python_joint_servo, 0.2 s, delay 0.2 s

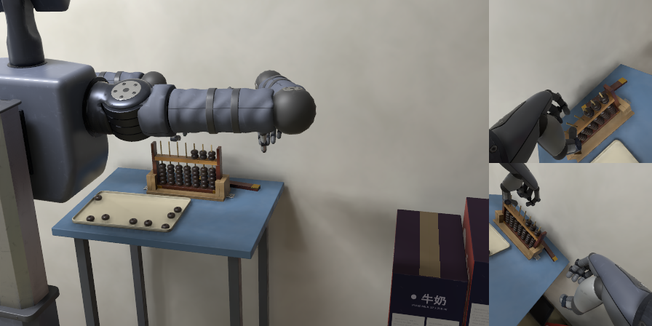R joints 112 84 -118 113 -99 47 -166, 497 -381 1076, 0 0 -100, 95 30 0, 33, tips 15 23 125, 21 71 125, 4 71 126, -12 72 122, -28 73 109. L joints 77 3 -87 83 41 -81 76, 575 -102 1033, 0 0 -100, -100 10 0, 15, tips 18 -26 106, 18 -68 108, 7 -44 65, -10 -42 58, -22 -41 52. Torso joints 797. Camera -1049 -842 1707, 87 29 -39, 31 -95 -2
right.servo_j([1.957, 1.470, -2.064, 1.965, -1.725, 0.823, -2.897])
right.gripper.move(0.033)
right.move_thumb(0.015, 0.023, 0.125)
right.move_index(0.021, 0.071, 0.125)
right.move_middle(0.004, 0.071, 0.126)
right.move_ring(-0.012, 0.072, 0.122)
right.move_little(-0.028, 0.073, 0.109)
left.servo_j([1.352, 0.061, -1.510, 1.447, 0.724, -1.411, 1.328])
left.gripper.move(0.015)
left.move_thumb(0.018, -0.026, 0.106)
left.move_index(0.018, -0.068, 0.108)
left.move_middle(0.007, -0.044, 0.065)
left.move_ring(-0.010, -0.042, 0.058)
left.move_little(-0.022, -0.041, 0.052)
torso.move(0.797)

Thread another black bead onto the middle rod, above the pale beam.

right.servo_j([1.959, 1.471, -2.062, 1.965, -1.723, 0.827, -2.898])
right.move_middle(0.004, 0.071, 0.125)
left.servo_j([1.313, 0.324, -1.536, 1.829, 0.686, -1.510, 1.467])
left.move_thumb(0.017, -0.026, 0.106)
left.move_middle(0.006, -0.043, 0.074)
left.move_ring(-0.010, -0.040, 0.065)
left.move_little(-0.021, -0.040, 0.058)
torso.move(0.796)
